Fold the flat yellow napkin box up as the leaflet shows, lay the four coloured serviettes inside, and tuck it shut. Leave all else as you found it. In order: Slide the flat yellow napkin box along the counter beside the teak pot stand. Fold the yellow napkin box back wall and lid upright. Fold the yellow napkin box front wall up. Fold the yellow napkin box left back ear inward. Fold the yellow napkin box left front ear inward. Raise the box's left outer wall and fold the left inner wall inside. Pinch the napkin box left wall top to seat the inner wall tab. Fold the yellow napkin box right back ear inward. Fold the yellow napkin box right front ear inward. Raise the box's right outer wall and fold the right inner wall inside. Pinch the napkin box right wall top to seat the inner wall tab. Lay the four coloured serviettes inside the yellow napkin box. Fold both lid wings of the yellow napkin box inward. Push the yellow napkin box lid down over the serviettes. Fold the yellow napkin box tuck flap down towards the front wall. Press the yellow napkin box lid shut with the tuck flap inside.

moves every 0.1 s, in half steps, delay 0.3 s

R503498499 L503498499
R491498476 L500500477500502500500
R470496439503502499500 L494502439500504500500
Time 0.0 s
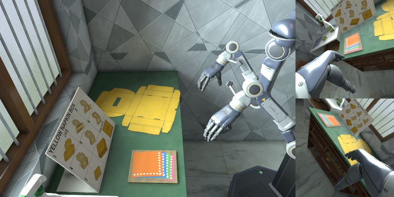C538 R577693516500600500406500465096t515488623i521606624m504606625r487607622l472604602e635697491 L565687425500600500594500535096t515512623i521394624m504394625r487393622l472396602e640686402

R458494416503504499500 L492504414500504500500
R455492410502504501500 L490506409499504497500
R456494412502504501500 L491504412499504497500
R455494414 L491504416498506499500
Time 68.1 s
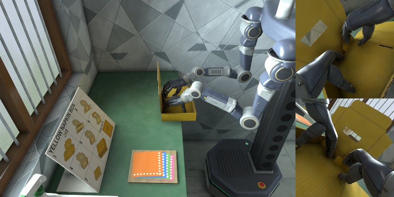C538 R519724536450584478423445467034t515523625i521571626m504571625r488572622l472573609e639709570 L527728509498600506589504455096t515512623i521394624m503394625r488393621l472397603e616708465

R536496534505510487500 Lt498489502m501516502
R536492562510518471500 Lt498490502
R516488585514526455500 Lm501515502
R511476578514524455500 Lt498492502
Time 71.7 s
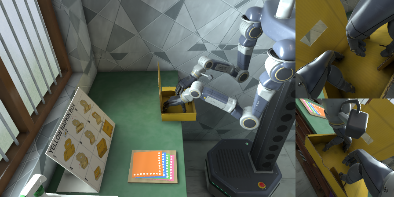C538 R543720529487599494409486460033t515524624i521571626m504572625r488572622l472573609e635709570 L527728509498600505589504455096t515512623i521394624m504394625r488393621l472396602e616708465

Rt501498501
Lm500507502
hold
hold
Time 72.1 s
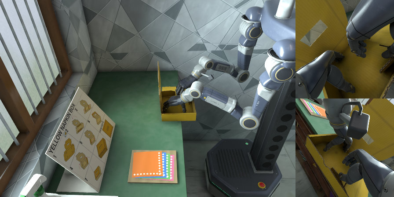C538 R543720529487599494409486460034t516522624i521571626m504572625r488572622l472573609e635709570 L527728509498600505589504455096t515512623i521394624m504394625r488393621l472396602e616708465

hold
hold
Lm501506502
Rt500500499
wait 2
R479500525500504500500
R461498551500510500500
R468500581500516500500 Lt500496500
R489500595499518502500 Lm500506503
R512496579495504513500
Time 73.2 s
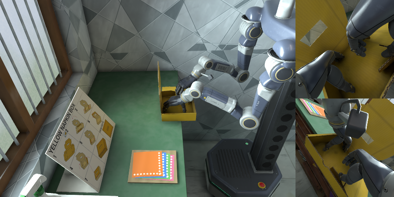C538 R540720533487599495408486462034t516522624i521571626m504572625r488572622l472573609e633709570 L527728509498600505589504455096t515511623i521394624m504394625r488393621l472396602e616707465

R526492552491488525500
R530492540490482529500
R531494539489484531500 Lm501506502
R534502549488492532500
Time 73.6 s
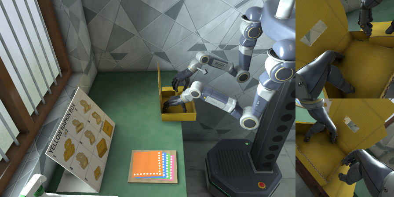C538 R539719550480598492408479468034t515522624i521571626m504572625r488572622l472573609e643709569 L527728509498600505589504455096t515512622i521394624m504394626r488393621l472396602e616708465

R536510562487500534500e575476462
R536518567487504531500e560476460 Lt500496501
R532524565488508530500e542480467
R530530556488508530500e529484470
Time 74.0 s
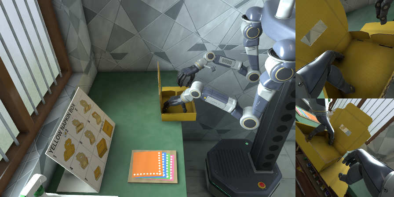C538 R546717560458589482419454464034t515522624i521571626m504572625r488572622l472573609e661705562 L527728509498600505589504455096t515512622i521394624m504394626r488393621l472396602e616707465

R528538551487508531500
R528560544486508536500
R527578534487508539500
R513572517493506528500 Lm501506501
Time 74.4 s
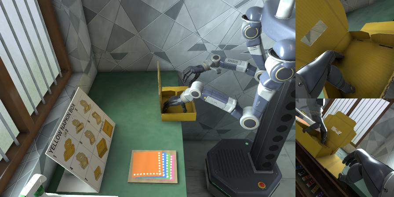C538 R554724575435572476432431475034t515522624i521571626m504572625r488572622l472573609e667701555 L527728509498600505589504455096t515512622i521394624m504394626r488393621l472396602e616707465

R501558503496502514500
R496544491
R496530486499496502500
R496514479500492500500 Lt501496501
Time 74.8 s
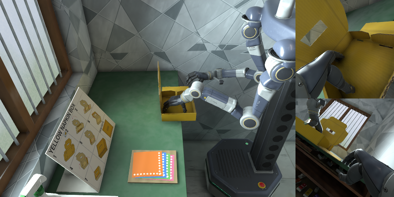C538 R558737580421556475447417483034t515522624i521571626m504572625r488572622l472573609e662703554 L527728509498600505589504455096t515512622i521394624m504394625r488393621l472396602e616707465

R494504474500490500500
R495500472500490500500
R496496475501488498500
R497488482501490498500 Lm500505503
